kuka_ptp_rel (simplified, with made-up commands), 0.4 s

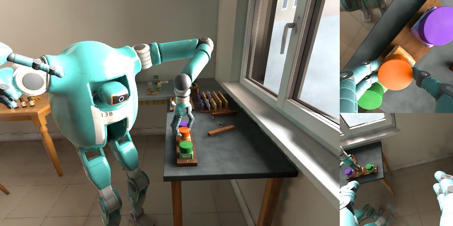R joints 12 81 58 139 115 -83 114, 319 -265 427, 57 52 -64, 59 -80 -12, 126, tips 0 -75 146, 12 74 147, -12 74 147. L joints 92 77 -93 135 -102 68 162, 334 224 90, 0 0 -100, 13 99 0, 47, tips 0 32 145, 12 -31 147, -12 -33 146. Torso joints 453. Base. Camera 828 -333 523, -66 63 -41, 71 70 -5

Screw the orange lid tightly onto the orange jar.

L: PTP_REL {A1 -0.78, A2 -0.63, A3 -0.24, A4 -0.41, A5 -1.02, A6 -0.34, A7 0.34}
L: GRIP(31.4)
